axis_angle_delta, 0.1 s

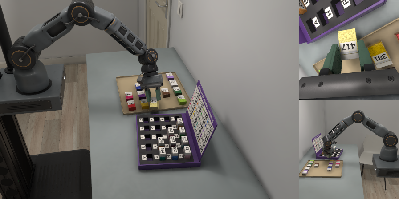R 595 -145 74, 7 -51 -86, -90 34 -27, 33. Base. Camera 383 -1138 804, 15 79 -59, 98 -18 2

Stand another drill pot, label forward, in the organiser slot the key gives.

position: -1.6 -3.9 0.9; rotation: 0.53 -0.56 -0.64 10.0; gripper: 2.9
base: 0.0 0.0 0.0
